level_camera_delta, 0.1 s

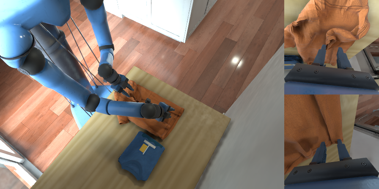R 107 1074 440, 54 79 28, 45 -55 70, 35. L -128 1061 570, 48 87 -12, 51 -17 84, 34. Base. Camera 1135, -4 89 46, 100 5 0

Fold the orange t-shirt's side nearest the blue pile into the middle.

R478488484494500503505 L508492500495501501505 B500500500
